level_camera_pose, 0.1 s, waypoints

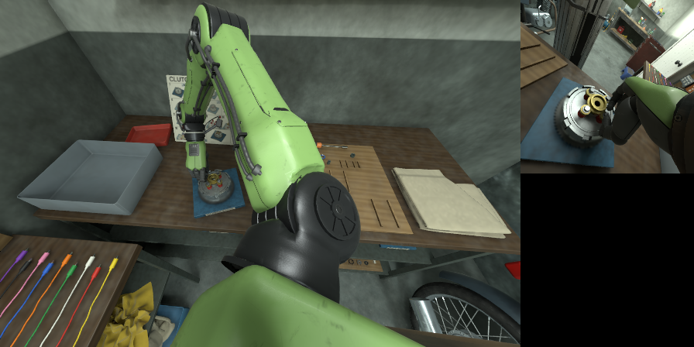R -202 518 392, 0 100 -1, 3 -1 -100, 5, tips 18 33 106, 18 62 108, 6 44 74, -10 40 66. Base. Head -66 52. Camera 611, 0 79 61, 100 0 0
R450629348500600499503499400005t500500500i500500500m500500500r500500500 B500500500 E500500

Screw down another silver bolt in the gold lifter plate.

R450629348500600499503499400000t500505500i500495499r500500499 E502500
